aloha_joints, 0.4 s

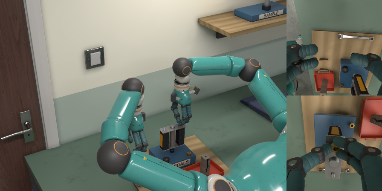R joints 136 49 -76 90 115 -100 -98, 475 -35 1059, -1 0 -100, -99 14 1, 3, tips 0 -12 145, 12 6 146, -12 9 146. L joints 153 82 -99 107 -57 98 40, 438 234 1082, 0 1 -100, 97 -26 0, 46, tips 0 32 129, 12 -31 131, -12 -31 131. Torso joints 385. Base. Camera -500 986 1962, 67 -57 -49, -65 -76 -1
[2.675, 1.436, -1.723, 1.871, -0.999, 1.702, 0.695, 0.36, 0.000, 0.032, 0.129, 0.012, -0.031, 0.131, -0.012, -0.031, 0.131, 2.380, 0.856, -1.323, 1.568, 2.007, -1.738, -1.719, 0.02, 0.000, -0.012, 0.145, 0.012, 0.006, 0.146, -0.012, 0.009, 0.146, 0.385, 0.000, 0.000, 0.000]

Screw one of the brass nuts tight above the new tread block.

[2.674, 1.435, -1.723, 1.870, -0.999, 1.702, 0.696, 0.37, 0.000, 0.032, 0.130, 0.012, -0.031, 0.131, -0.012, -0.031, 0.131, 2.469, 0.879, -1.459, 1.579, 2.080, -1.659, -0.790, 0.00, 0.000, -0.004, 0.142, 0.012, 0.003, 0.144, -0.012, 0.003, 0.144, 0.385, 0.000, 0.000, 0.000]
